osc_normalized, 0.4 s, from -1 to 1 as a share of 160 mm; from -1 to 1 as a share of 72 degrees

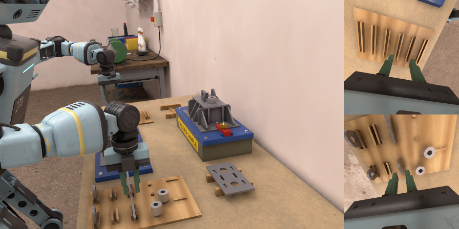R 435 -428 86, 0 0 -100, 100 0 0, 20. L 427 381 130, 0 -1 -100, -100 -1 0, 43. Base. Camera 411 -1134 536, 20 92 -33, 97 -24 -7

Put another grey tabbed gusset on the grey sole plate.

[-0.006, 0.002, -0.253, 0.000, 0.000, 0.000, 0.63, 0.000, 0.000, 0.000, 0.000, 0.000, 0.000, 0.21, 0.000, 0.000, 0.000]
